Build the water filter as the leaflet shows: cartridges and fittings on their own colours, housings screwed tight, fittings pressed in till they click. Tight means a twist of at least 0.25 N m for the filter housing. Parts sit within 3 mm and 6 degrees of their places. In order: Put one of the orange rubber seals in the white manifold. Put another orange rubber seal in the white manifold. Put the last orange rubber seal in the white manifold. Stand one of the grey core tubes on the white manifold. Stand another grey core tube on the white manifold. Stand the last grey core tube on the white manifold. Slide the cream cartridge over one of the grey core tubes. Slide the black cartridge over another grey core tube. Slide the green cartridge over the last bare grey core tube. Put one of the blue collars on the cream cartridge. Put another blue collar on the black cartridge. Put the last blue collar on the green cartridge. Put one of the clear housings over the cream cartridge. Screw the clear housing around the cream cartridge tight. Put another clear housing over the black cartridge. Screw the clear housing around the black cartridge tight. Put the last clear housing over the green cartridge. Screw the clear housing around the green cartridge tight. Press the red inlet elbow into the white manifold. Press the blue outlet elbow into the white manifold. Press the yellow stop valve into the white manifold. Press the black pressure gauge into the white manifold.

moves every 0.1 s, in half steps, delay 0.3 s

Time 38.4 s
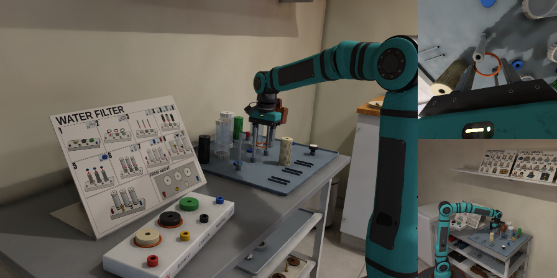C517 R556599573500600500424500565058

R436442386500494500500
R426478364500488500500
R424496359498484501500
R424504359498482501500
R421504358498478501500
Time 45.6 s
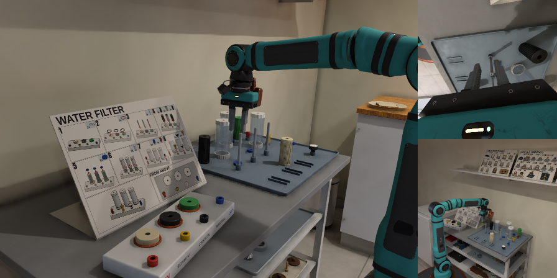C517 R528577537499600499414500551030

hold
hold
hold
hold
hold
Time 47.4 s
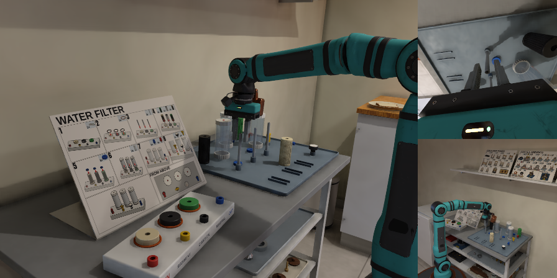C517 R531588543500600500414500551030

R501496497502500499478
hold
hold
hold
hold
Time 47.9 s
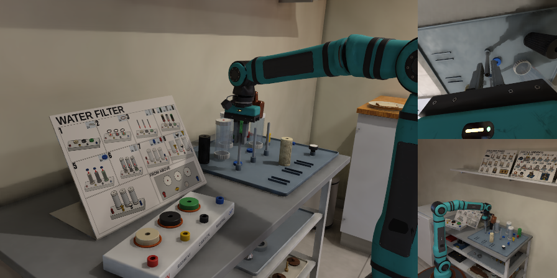C517 R531590543500600500414500551010

R501490497500500500497
R501478497500500500505
R501462497
R502454499
R502454499
R502462499
R501478497
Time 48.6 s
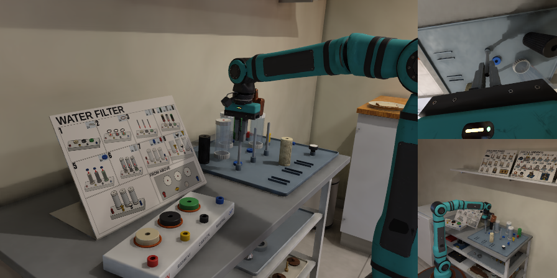C517 R531587543500600500414500551010

hold
hold
hold
R494496487
R487494471
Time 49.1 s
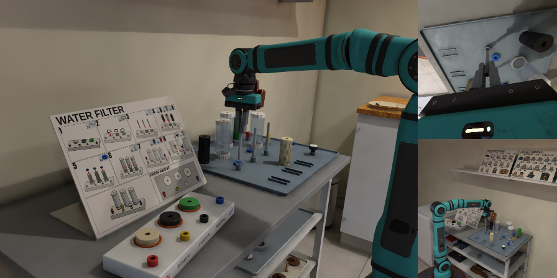C517 R531580543500600500414500551010

R472492440500498500500
R459490411500496500500
R446488384498494501500
R439486369498490501500
R436486362498486501500
R433486359498482501500
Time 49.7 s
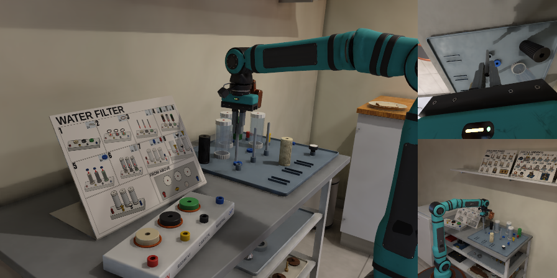C517 R527579534501600501413500550010

R433486359498480501500
R433486359498478501500
R434486358498476501500
R433488359498476501500
R433486359498476501500
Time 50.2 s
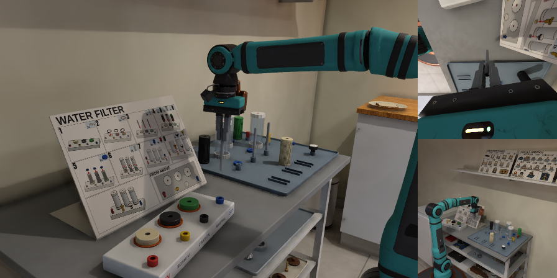C517 R512576504501600501408500540010

R433486359496476502500
R434486358496476502500
R434488358496476502500
R434488358498478501500
R433490359498480501500
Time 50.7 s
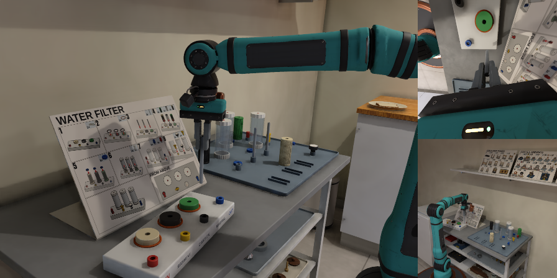C517 R497574472501600501402500522010

R433494359498484501500
R433498361498486501500
R438508372
R449516389498494501500
R465522424
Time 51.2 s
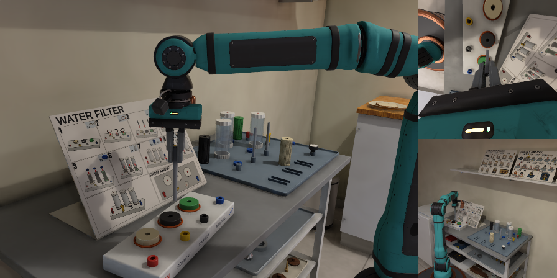C517 R482572440500600501400500506010

R480524456
R492516482
hold
R502500499
hold
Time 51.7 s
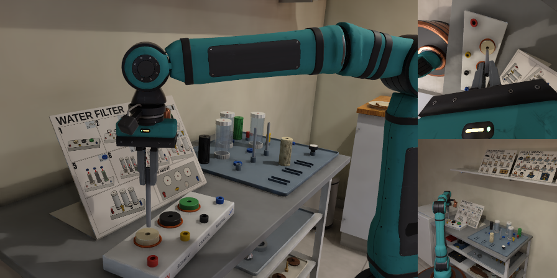C517 R472575417500600501400500501010

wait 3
R503496503
hold
R505496502
hold
hold
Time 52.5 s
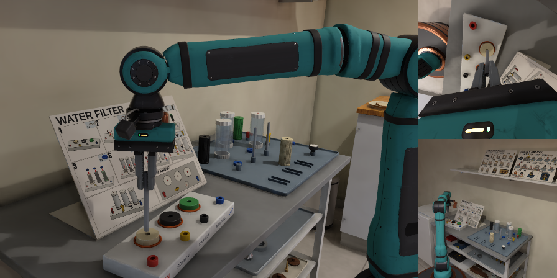C517 R471577417500600501400500501010

R503498501
hold
R503504501
R503510501
R503516501
R503520501
R503520501
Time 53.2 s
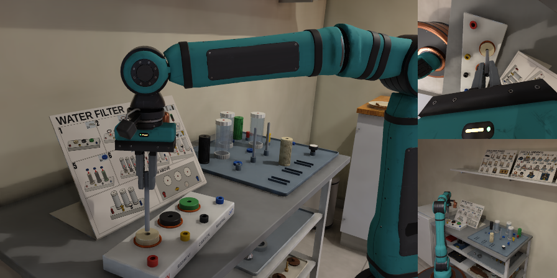C517 R472577417500600501400500501010

R503520501
R503512501
hold
hold
R503498501500500500515
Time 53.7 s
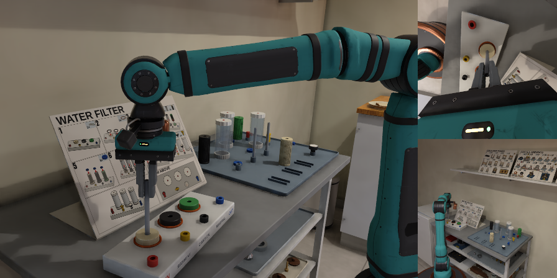C517 R472582417500600500400500501010

R503498501500500500514
hold
hold
R502494499
R502484499
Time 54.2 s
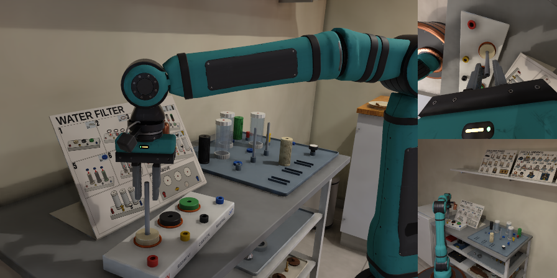C517 R472583417500600500400500501024

R503468501
R505442502
R508424507500500500507
R523422540
R543438579
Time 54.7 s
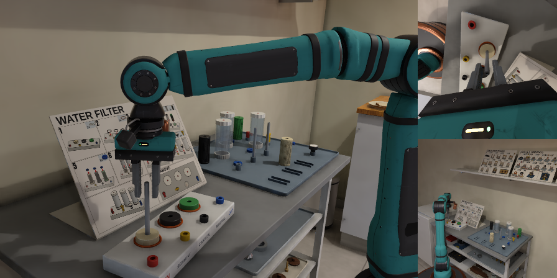C517 R471580417500600500400500501024

R562462615500504500500
R571484630500508500500
R574500636500510500500
R574506636500514500500
R575506637502516499500
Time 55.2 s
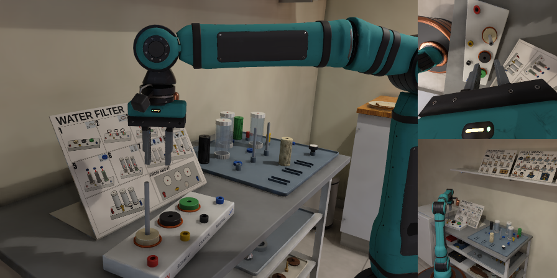C517 R478566429500600500400500502031

R575508637502518499500
R575508637502520499500
R575508637502524499500
R575508637502524499500
R573508638502524499500
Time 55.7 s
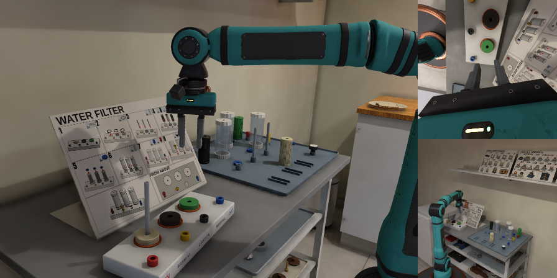C517 R493567460500600499401500512031

R573508638504526500500
R575508637504526500500
R575508637504526498500
R574508636502524499500
R572508636502522499500
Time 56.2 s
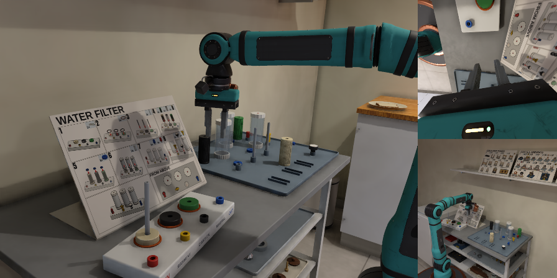C517 R509569491500600499405500531031

R575508637502522499500
R575510637504520498500
R573510638504518498500
R573508638502514499500
R572510636502512499500
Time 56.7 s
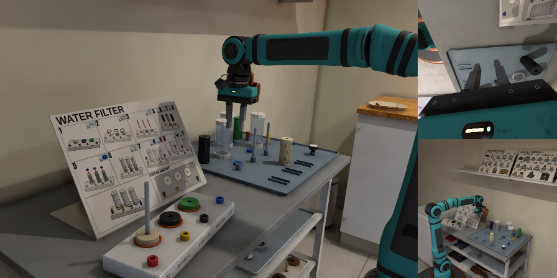C517 R525571522499600499412500548031

R567514625502508499500
R559518607
R542522576
R525522546
R511516519
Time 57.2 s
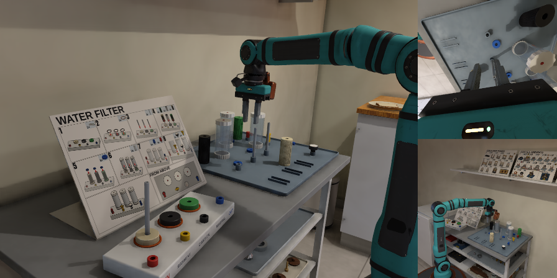C517 R541574553499600499418500557031

hold
hold
hold
hold
hold
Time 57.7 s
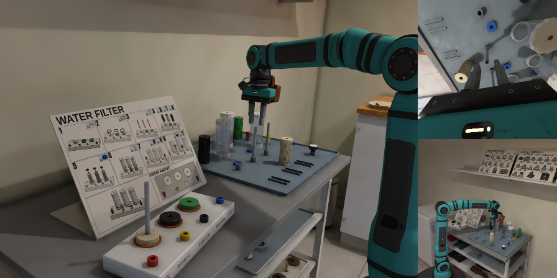C517 R547578565500600500418500558031

R498498496
R497498495
hold
hold
hold
R501508497
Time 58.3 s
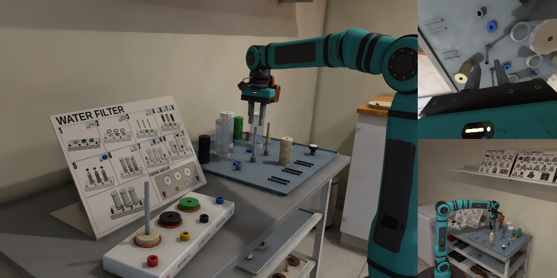C517 R546578564500600500418500558031

R501522497
R503544497
R504554498
R504550498
R501534497
R501516497
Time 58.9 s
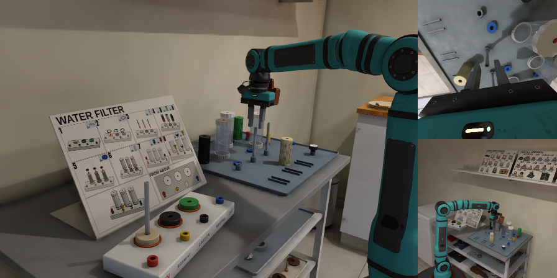C517 R547582564500600500418500558031

R499504498
hold
R499498498500502500477
hold
hold
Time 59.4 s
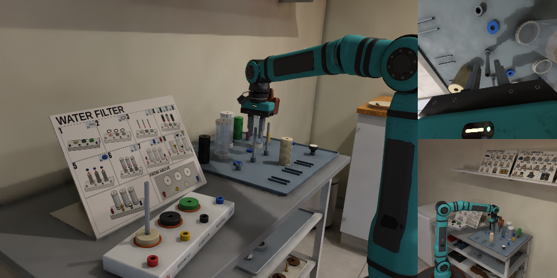C517 R547590564500600500418500558031

hold
R501496497
R501488497
R501478497
R501462497
R501452497
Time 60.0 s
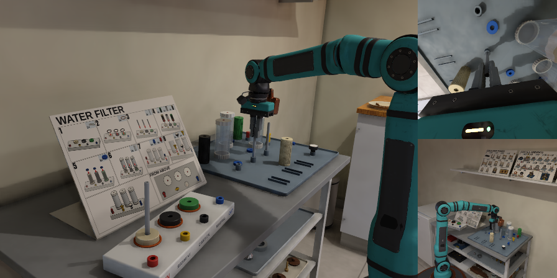C517 R547590564500600500419500558010

R501454497
R501462497
R501478497
hold
hold
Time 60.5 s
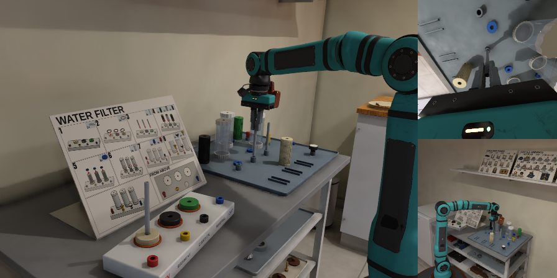C517 R547582564500600500419500558010

hold
R495488489
R488480475
R471474443500498500500
R457476412500496500500
R440482385500494500500
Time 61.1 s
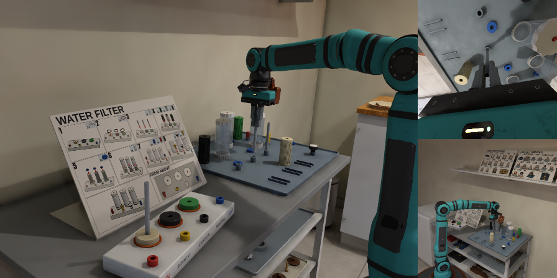C517 R547580564500600500419500558010

R432488368500490500500
R428494359500486500500
R427494357500482500500
R427496357498480501500
R427494357498478501500
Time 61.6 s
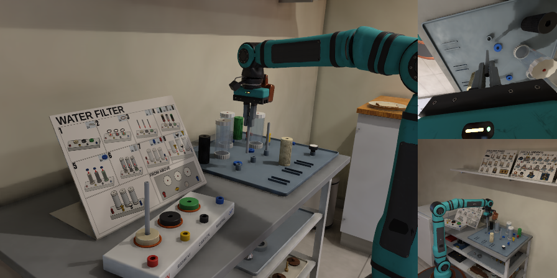C517 R537576544500600500417500556010

R427496357498476501500
R426494356498476501500
R426496356498474501500
R427494357498474501500
R427494357498476501500
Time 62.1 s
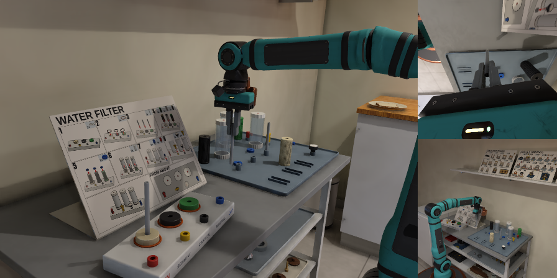C517 R520575512501600501409500542010

R427494357496476502500
R427496357496478502500
R427496357498480501500
R425496358498484501500
R426496360498486501500
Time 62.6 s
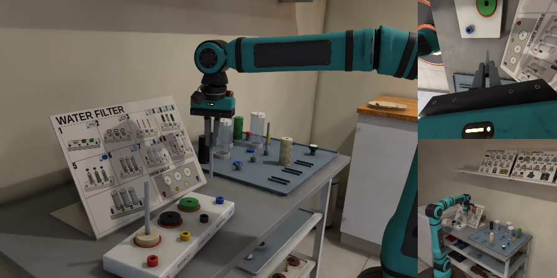C517 R504574480501600501403501523010

R433502370496490502500
R442508384
R459514416498498501500
R474516448
R490512478
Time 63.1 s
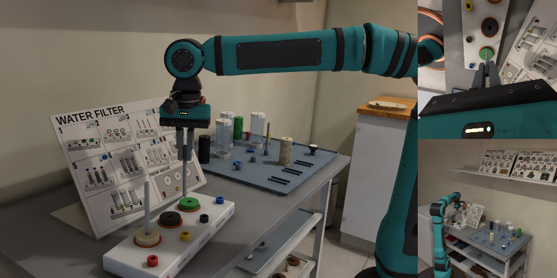C517 R487573448501600501401501511010

hold
R502500499
hold
hold
hold
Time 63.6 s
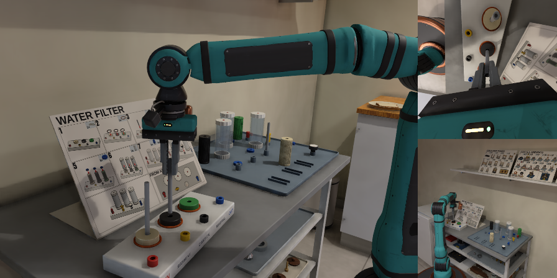C517 R481576436501600501400501510010

hold
R503498503
R504498505
hold
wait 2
R502502499
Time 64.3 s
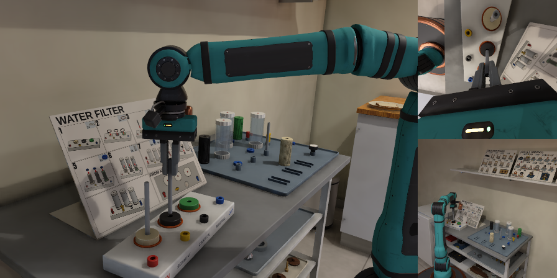C517 R482577437501600500401501510010

R502506499
R502512499
R503512501
R504516500
R504518500
R503518501
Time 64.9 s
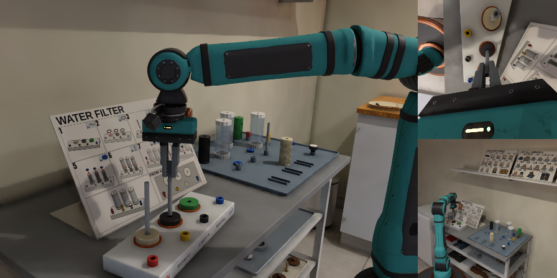C517 R481578436501600500400500510010

R503514501
hold
hold
hold
R503500501500500500514
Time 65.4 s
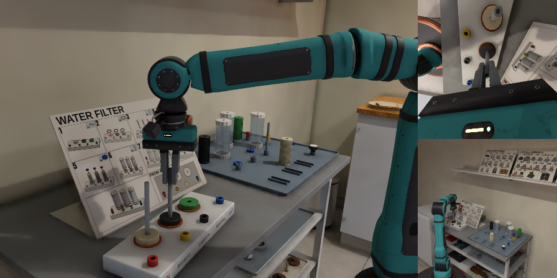C517 R482582437501600500400501510010

hold
hold
R502496499
R502488499
R502476499
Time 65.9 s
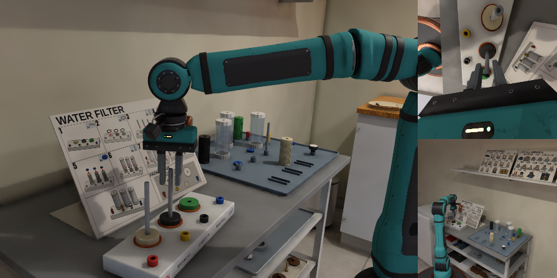C517 R482583437501600500400500510024

R503454501
R503428503
R516420526500500500507
R538426562
R560450602500502500500
R573474625500506500500
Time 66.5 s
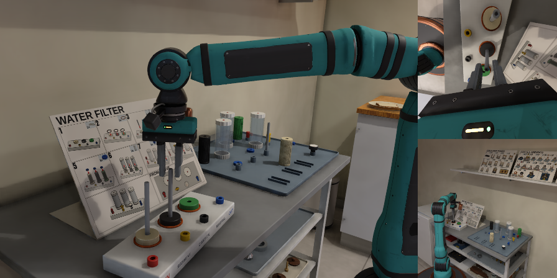C517 R482576437501600500401501510024

R577496634500510500500
R579504637500512500500
R580508639500514500500
R580508639503518501500
R579510637502520499500
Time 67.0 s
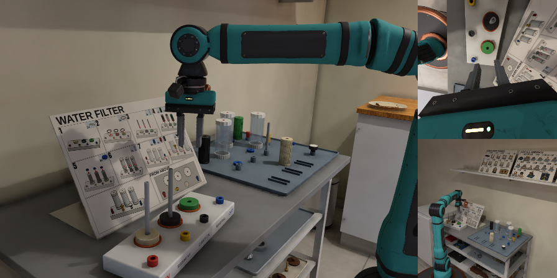C517 R493566458500600500401500513031

R579508637504522498500
R579508637504522498500
R580508639504524498500
R580508639502526499500
R579510637502526499500
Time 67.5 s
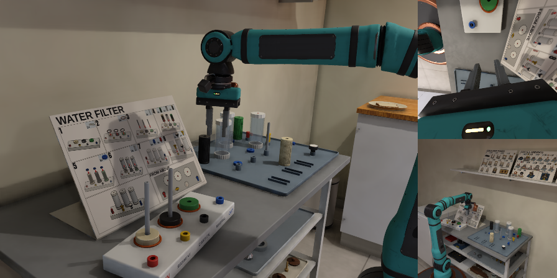C517 R510568489500600499404500526031

R579510637502524499500
R579508637504524498500
R580508639504524498500
R577508638502522499500
R579510637502520499500
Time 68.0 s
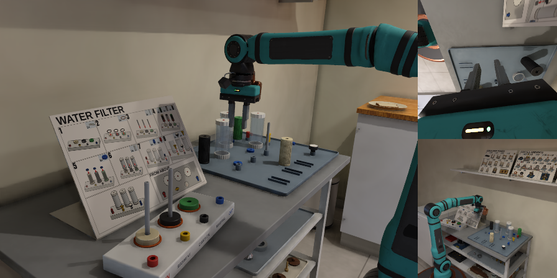C517 R527570521500600499410500544031

R577510638502518499500
R579508637504516498500
R579508637502514499500
R577512632501510497500
R569518620501508497500
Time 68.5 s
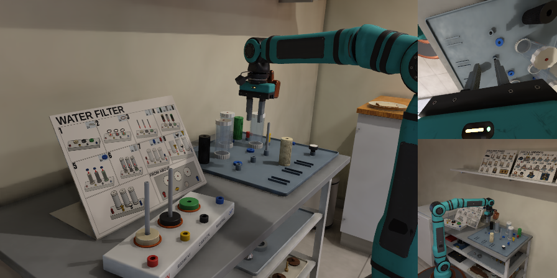C517 R545572553499600499419500559031

R553522595
R535524561
R519518531
hold
hold
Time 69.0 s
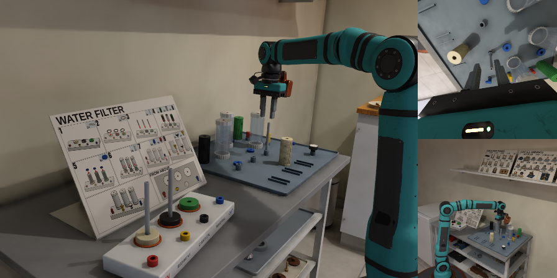C517 R560575581500600499424501565031

hold
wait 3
R499498494
hold
hold
R499498498
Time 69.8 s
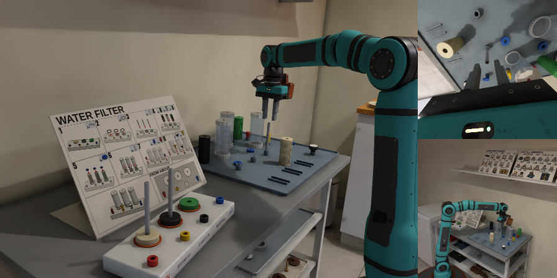C517 R562578585501600500424501565031

hold
hold
R501508497
R503522497
R503542497
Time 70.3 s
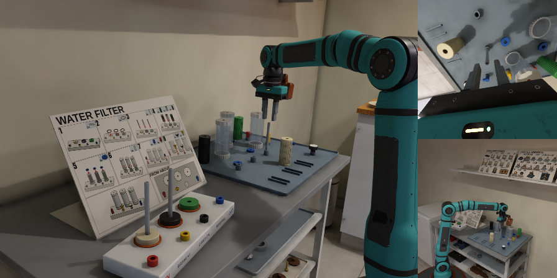C517 R562578585501600500424501565031

R502554499
R502550499
R501534497
R500514496
hold
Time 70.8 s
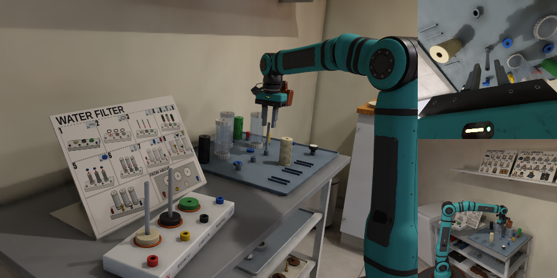C517 R562587585501600500424501565031

hold
R502498499500500500477
hold
hold
hold
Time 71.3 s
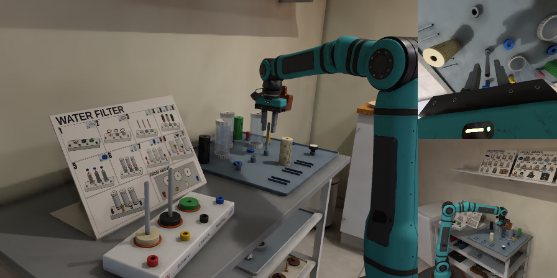C517 R562590585501600500424501565030

R500496496
R500488496500500500497
R501478497
R499462498
R501452497
R501454497
R501462497
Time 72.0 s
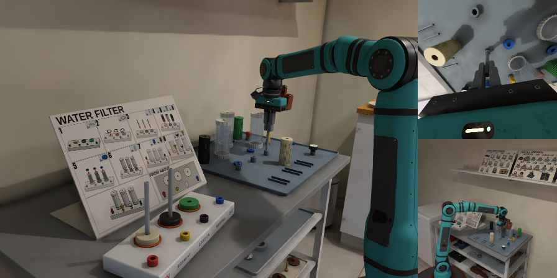C517 R563589585501600500424501565010

R499478498
R499488498
hold
hold
R495496485
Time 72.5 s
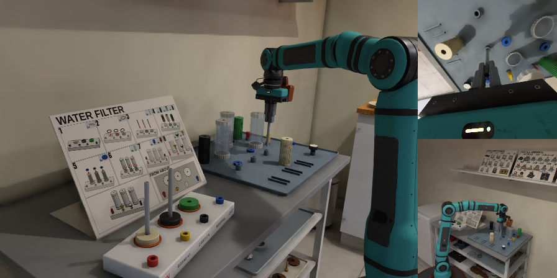C517 R563580585501600500424501565010

R487496471
R469494444503498501500
R457492421
R442492394500494500500
R435490378500490500500
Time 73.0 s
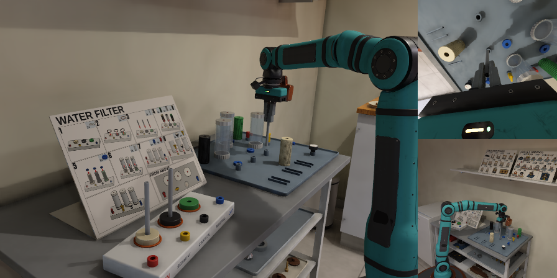C517 R561580582501600500424501565010

R430490372500486500500
R428490368500486500500
R428490368498482501500
R428490368498480501500
R428490368498478501500
